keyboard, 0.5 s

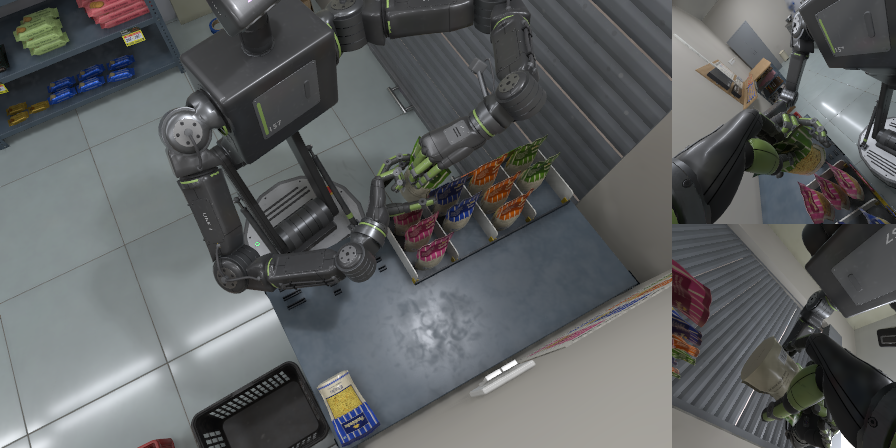R 133 883 466, 90 -9 43, -43 3 90, 94, tips 15 -8 124, 24 101 126, 6 101 125, -10 41 66, -21 39 59. L 145 833 469, -19 98 -9, 92 21 32, 2, tips 18 -37 125, 21 -55 125, 5 -54 124, -13 -85 122, -27 -88 109. Base. Camera 1170, -4 92 39, 100 4 0

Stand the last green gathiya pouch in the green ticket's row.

R> a37 r8 s20 L> r1 x2
